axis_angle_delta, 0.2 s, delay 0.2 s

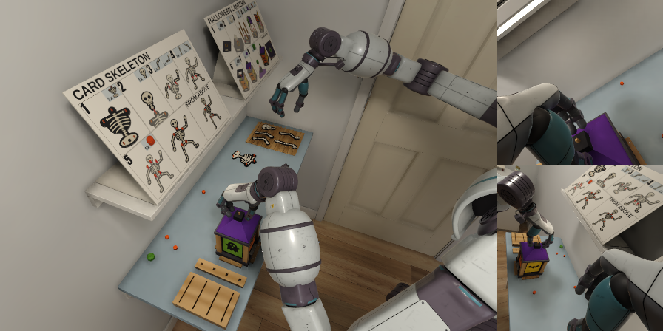R 727 88 422, -1 0 -100, 28 96 0, 45, tips 21 25 153, 30 90 155, 6 91 154. L 595 423 210, 0 1 -100, -86 -51 0, 43, tips 21 -26 153, 34 -89 155, 9 -89 155. Base. Camera 161 769 958, 55 -48 -69, -63 -77 3

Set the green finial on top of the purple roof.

right position: 0.0 0.0 0.0; gripper: 4.5; thumb: 0.0 0.0 0.0; middle: 0.0 0.0 0.0
left position: 0.0 0.3 1.9; rotation: -0.01 0.01 -1.00 1.0; gripper: 4.2; thumb: 0.0 0.0 0.0; index: 0.0 0.0 0.0; middle: 0.0 0.0 0.0
base: 0.0 0.0 0.0
